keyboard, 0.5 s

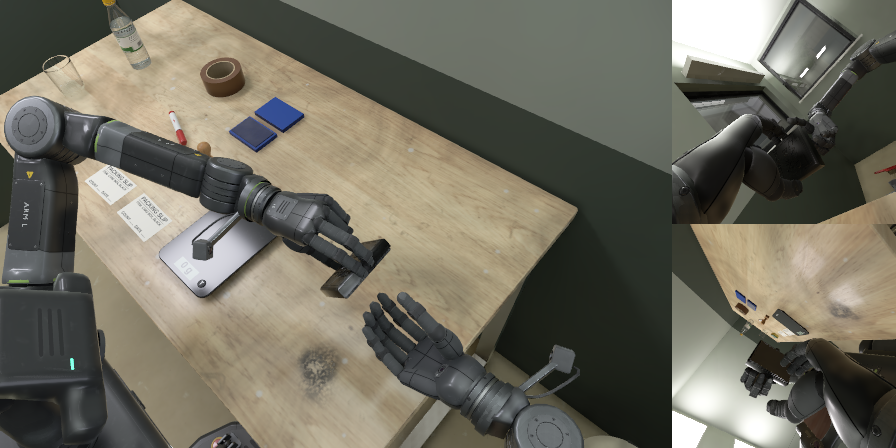R 16 544 260, -59 -54 59, -39 84 38, 53, tips 15 12 125, 21 83 126, 3 77 125, -13 82 122, -26 80 110. L -41 550 325, 71 63 -33, -47 76 44, 62, tips 15 -7 124, 24 -84 125, 6 -84 125, -11 -43 56, -22 -42 51. Camera 799, -9 81 58, 99 11 0

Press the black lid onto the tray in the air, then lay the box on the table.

R> d59 r11 s66 z42 thumb 0 -14 0 index 0 14 0 middle 1 17 0 ring 0 16 0 little -1 13 -5 L> d31 f71 w18 i14 j14 x15 thumb -1 5 1 index 0 -3 1 middle 0 -2 0
